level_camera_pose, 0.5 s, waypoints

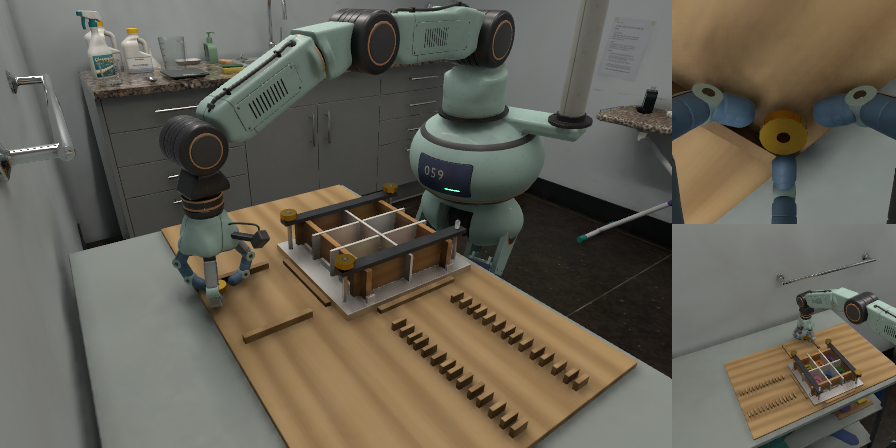R -199 435 593, 0 100 0, -74 0 -67, 43, tips 0 -29 133, 25 15 133, -25 15 133. Base. Camera 446, 0 46 89, 100 1 0
R450609398500600500426500433043t500500500i500500500m500500500 B500500500

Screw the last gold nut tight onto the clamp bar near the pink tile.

R450609398500600500425500434028t500507500i492495500m504498500
